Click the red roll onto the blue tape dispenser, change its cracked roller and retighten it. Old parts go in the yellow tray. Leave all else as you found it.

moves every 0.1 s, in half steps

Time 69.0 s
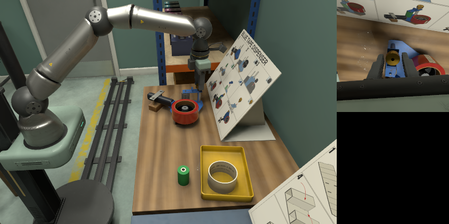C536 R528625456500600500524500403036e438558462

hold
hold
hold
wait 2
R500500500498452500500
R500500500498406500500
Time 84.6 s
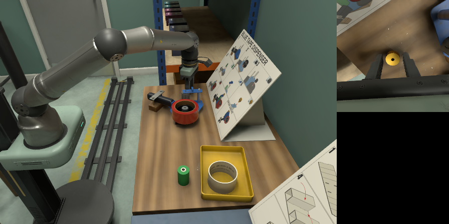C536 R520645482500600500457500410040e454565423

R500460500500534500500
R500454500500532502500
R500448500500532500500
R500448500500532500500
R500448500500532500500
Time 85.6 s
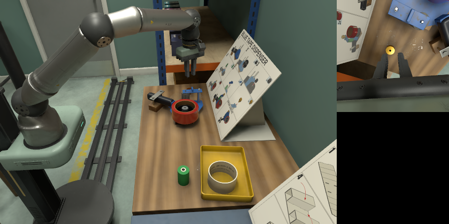C536 R520622473500600500410500456020e446553421

R503496436500532500500e488486463
R503496438500532500500
R503500444500530500500
R501502450500532500500
R500506464500532502500
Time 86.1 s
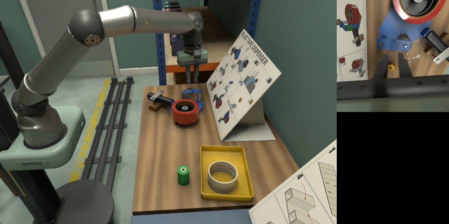C536 R521622458500600500401500485020e442550415

R501508478500530500500
R501506490498518500500
R500502496
R500502500500500500500
hold
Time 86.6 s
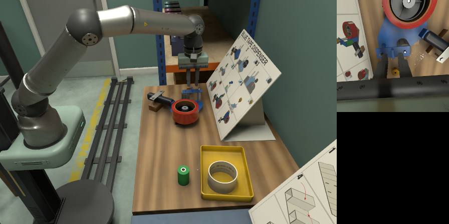C536 R521623456500600500400500496020e442549415

hold
hold
R500512500
R500524502
R502530502
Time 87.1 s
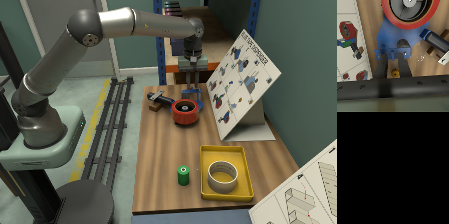C536 R521627456500600500400500496020e443550415

R500526500
hold
R500504500
hold
R500500500500500500480
hold
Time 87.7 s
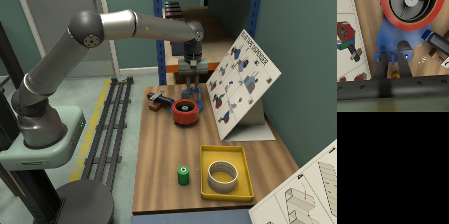C536 R521629456500600500400500496014e443551414

hold
hold
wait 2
R500480500
R498464504
R489464517
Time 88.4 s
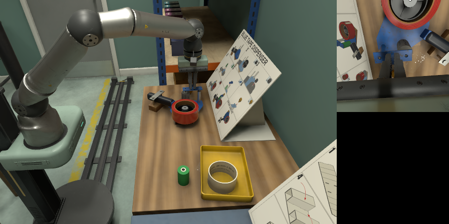C536 R521625456500600500400500496005e442549415

R478474533
R465490554
R459510564
R469538550
R481562527
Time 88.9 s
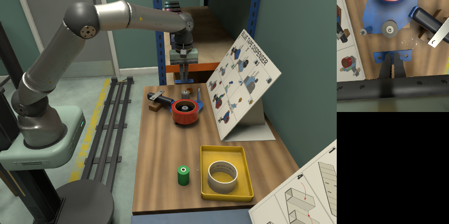C536 R512626469501600500400501496005e439546420

R493576510
R496576502e524524495
R500568500
R502558498
R498540500
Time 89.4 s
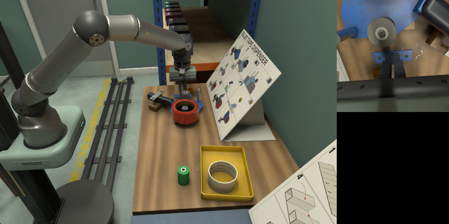C536 R511645471500600500400500496005e445552420

R500524500
R500510500
hold
hold
R500502500500500500515
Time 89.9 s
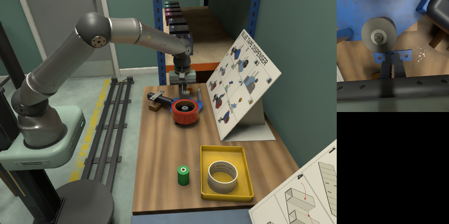C536 R511648471500600500400500496005e446553420

hold
hold
hold
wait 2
R500478500
R500454500
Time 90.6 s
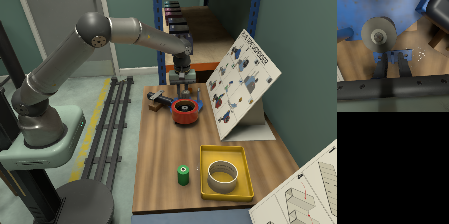C536 R511645471500600500400500496020e444551420

R500438500
R500430498
R500426500
R502428494500500500530
R506446464
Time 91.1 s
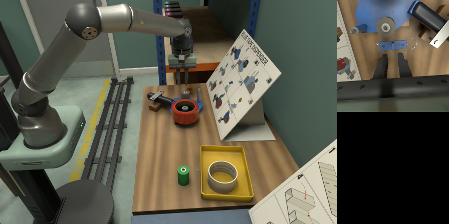C536 R512628470501600500400501496025e439546420

R513464433
R512492431
R509512449
R505514474
R502508492
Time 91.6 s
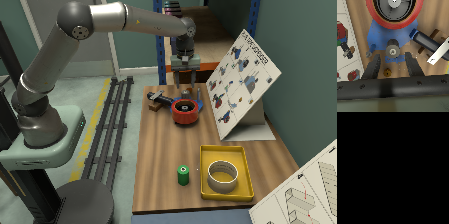C536 R514625456500600500400500496050e437545413

hold
hold
hold
R500520498
R500542498e514514491
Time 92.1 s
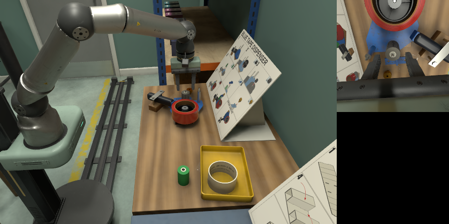C536 R514629456500600500400500496050e437545413

R500550500
R500542500
R500526500
hold
hold
R500500500500500500460
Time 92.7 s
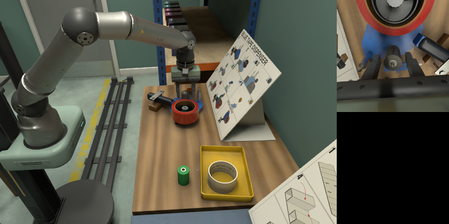C536 R514636456500600500400500496050e440548412

R500500500500500500460
R500500500500500500460
R500500500500500500490
R500500500500500500490
R500500500500500500490
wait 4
R500472500
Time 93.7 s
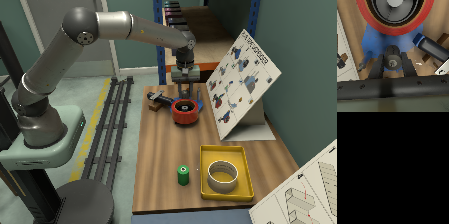C536 R514636456500600500400500496033e440548412

R500442500
R500422500
R502422496
R506438468
R515464433
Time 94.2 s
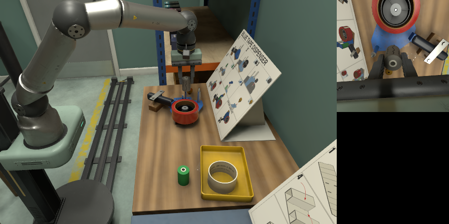C536 R515617451500600500400500496033e435543412

R521488413
R523502405
R523508401
R523508401
R523510401e506518456
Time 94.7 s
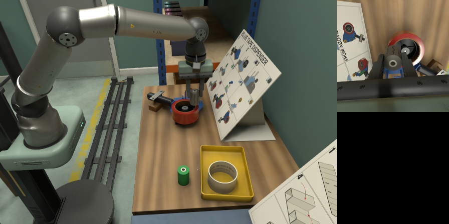C536 R521618424500600500400500496033e435545402

R523510401
R523508401
R523508403
R523508401
R523508403
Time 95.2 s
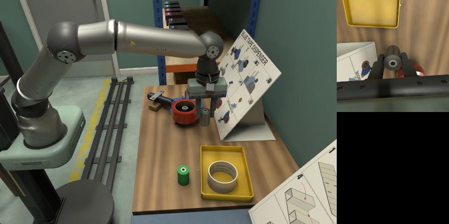C536 R527620397500600500400500496033e437551391

R521512403
R519516409
R515526435
R510532463
R505522484
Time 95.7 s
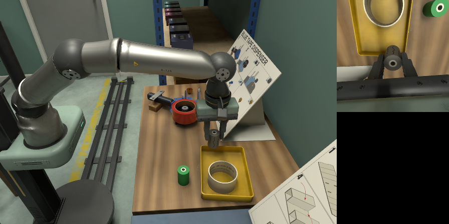C536 R531627379500600500400500496033e441560384

hold
hold
hold
R500524500
R500548500
R500554500
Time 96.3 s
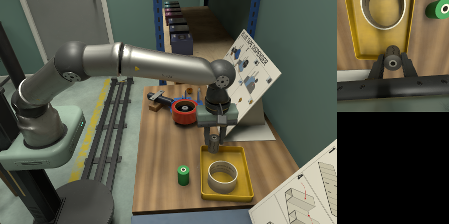C536 R532632379500600500400500496033e442562383

R500544500e503516488
R500534500
R498524500
R500510502
R500504500
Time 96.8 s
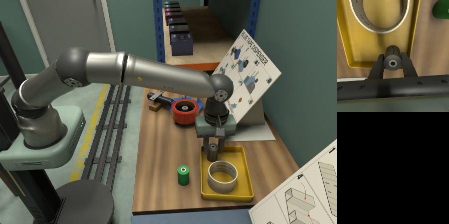C536 R531640379500600500400500496033e443564382

hold
hold
R500502500500500500513
hold
hold
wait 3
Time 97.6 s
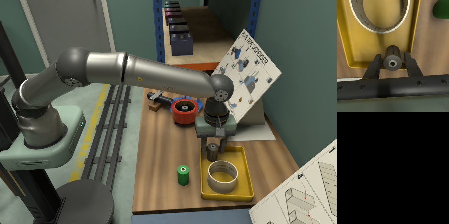C536 R531641379500600500400500496046e443564382

R500488500500490500500
R500478500500480500500
R500468500500476500500
R498464498500476500500
R481466485500474500500
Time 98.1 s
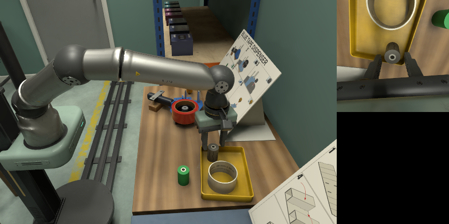C536 R530633377500600500403500474046e440561381

R464472468500470500508
R452482456500468500500
R446492455500470502500
R445494453500470502500
R445496451500468500500
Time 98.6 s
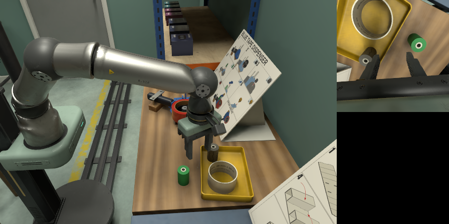C536 R515630365500600500416500447054e427554373

R448498455500468500500
R452500458500468500500
R464504470500470500500
R477508479500472500500
R489508491500482502500
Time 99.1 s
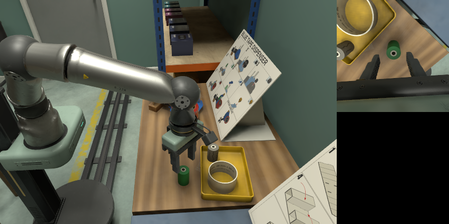C536 R507631358500600500432500427054e419551368

hold
R500500500500500500500
hold
hold
hold
R500522500e501510488
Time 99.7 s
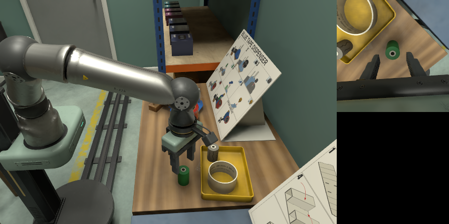C536 R507631358500600500432500427054e419552368

R500542502
R500550500
R500542502
R500526500
hold
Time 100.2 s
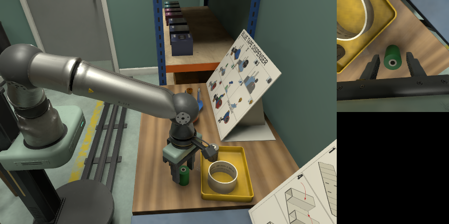C536 R507641358500600500432500427054e421555365

hold
R500500500500500500460
R500500500500500500460
R500500500500500500460
R500500500500500500490
R500500500500500500490
R500500500500500500490
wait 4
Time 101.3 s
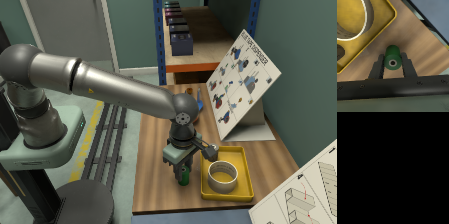C536 R507641358500600500432500427032e421555365

R500484500500506500500
R500464500500512500500
R500448500500512500500
R500438500500512500500
R500434500500514500500
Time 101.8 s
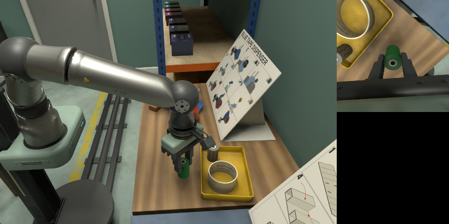C536 R507629358500600500425500434032e419550369

R500438506500514500500
R504452538500516500500
R506466576500518500500
R507482600500518500500
R505492604500518502500
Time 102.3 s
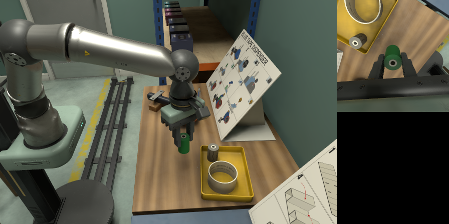C536 R508619372501600500416500446032e419544377

R508496606502518502500e512486537
R508496608502518500500e512488535
R508494608500518500500
R508494608500518500500
R508496606500516500500
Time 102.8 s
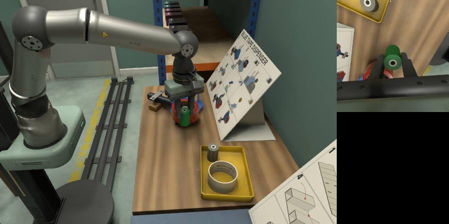C536 R510618402500600500408500461032e423540388

R508496606500516500500
R508496608500518500500
R508496608502518500500
R508496608502518500500
R508496608500518500500
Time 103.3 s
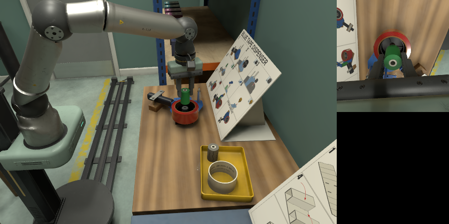C536 R512617431500600500403500477032e429540401

R508496608500518500500e528512547
R507498600500518498500e528514545
R506510578500518498500
R503518554500516500500
R501514526502510500500
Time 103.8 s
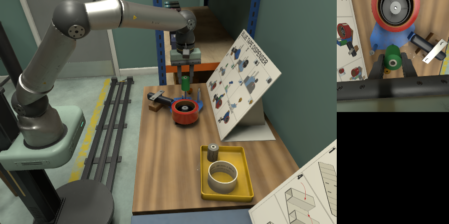C536 R514619455500600500400500494032e436543413

hold
R500500498500500500500
R500500500
hold
R500506500
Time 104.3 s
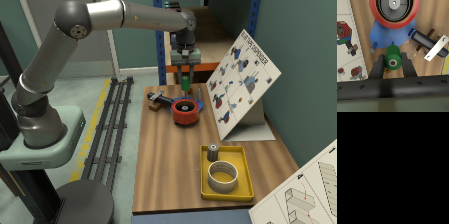C536 R514619456500600500400500496032e436544413

R500514500
R500518500
R500516500
R500510500
hold
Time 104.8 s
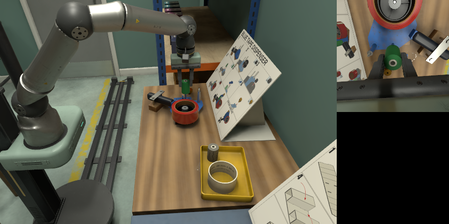C536 R514623456500600500400500496032e437544413

hold
R500520500
R500540500
R502550500
R500548500
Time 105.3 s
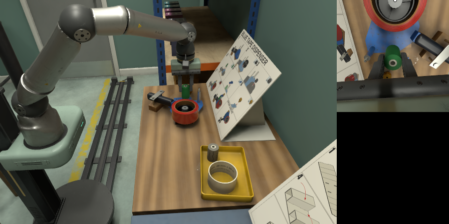C536 R514632456500600500400500496032e439547413

R500538500
R500526500
hold
R500502500
R500502500
hold
R500502500500500500514
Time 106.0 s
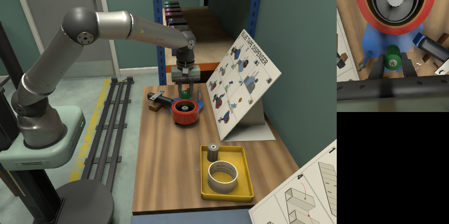C536 R514636456500600500400500496032e440548413

hold
hold
hold
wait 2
R500488500
R500474500
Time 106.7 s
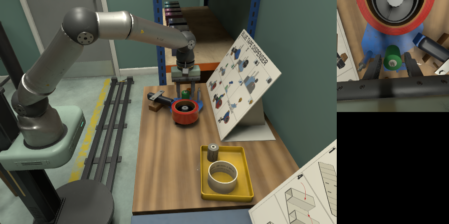C536 R514636456500600500400500496046e440548413

R500460500
R500454504
R495456522
R492466544500500500476
R489494561
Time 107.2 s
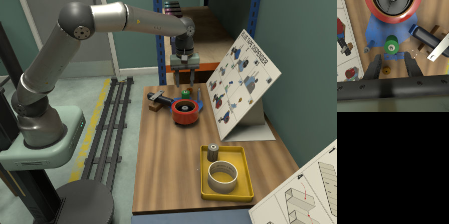C536 R513625461500600500400500496044e437545415

R489526565
R492556544e523522517
R497568520e524524505
R500560504e518518501
R498542502e512512499
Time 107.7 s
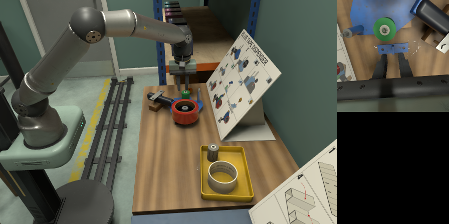C536 R512638471500600500400500496022e443550420

R498522500
R500508500
hold
hold
hold
R500514500
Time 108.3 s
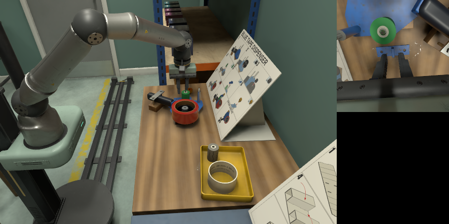C536 R511640471500600500400500496022e443551420

R500530500
R500536500
R500530500500502500500
R500518500
hold
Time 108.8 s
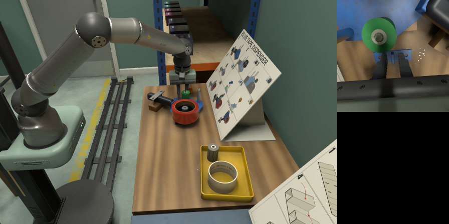C536 R512648471500600500400500496022e446553420

hold
R500500500500500500478
hold
hold
hold
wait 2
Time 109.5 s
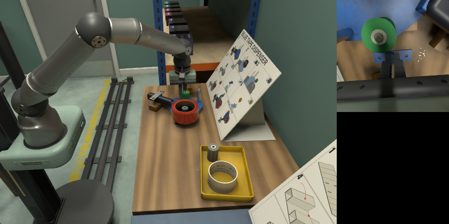C536 R511648471500600500400500496005e446553420

R500478500
R500454500
R500436500
R500426498
R500422500
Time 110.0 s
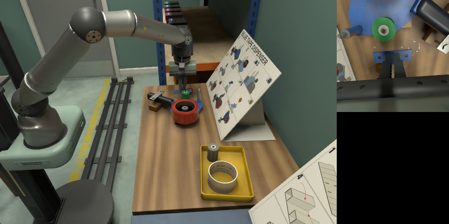C536 R511635471500600500400500497005e442549420

R502426498
R513442481
R526460461
R535482446
R537498442
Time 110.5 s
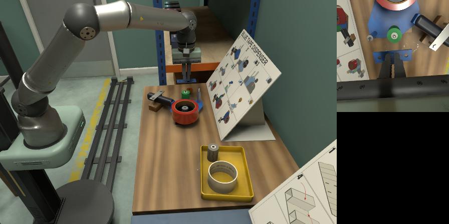C536 R516621463500600500400500496005e440547418

R530512454
R519516471
R509512487
hold
hold
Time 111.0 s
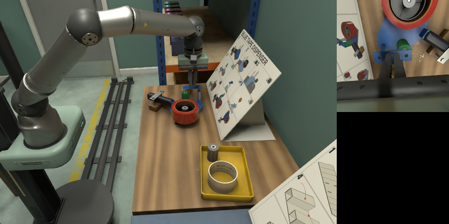C536 R521624456500600500400500496005e442549415

hold
R500506500500498500500
R500512502
R500516502
R500516500
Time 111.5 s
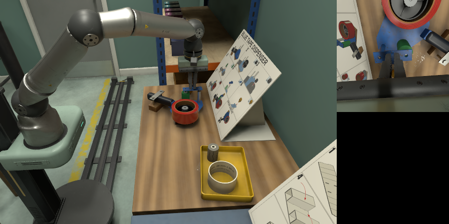C536 R521627456500600500400500496005e442550415

R500516500
R500514500
R500508500
hold
R500502500
hold
R500502500500500500513
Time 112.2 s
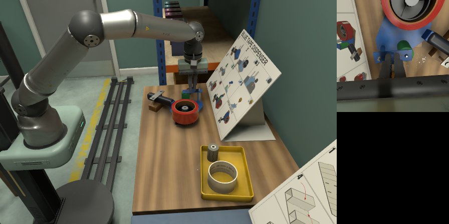C536 R521629456500600500400500496005e443550415

hold
hold
hold
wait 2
R500484500500486500500e500500492
R500468504500470500500e499500490
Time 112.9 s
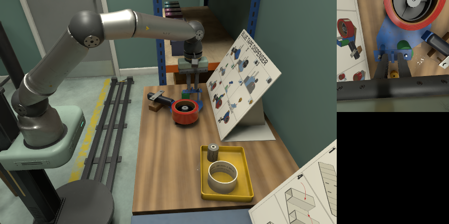C536 R521627456500600500401500488018e443551414

R499468522500464500500
R498476544500466500526
R497486562500466500500
R498494568500466500500
R496502570500466500500
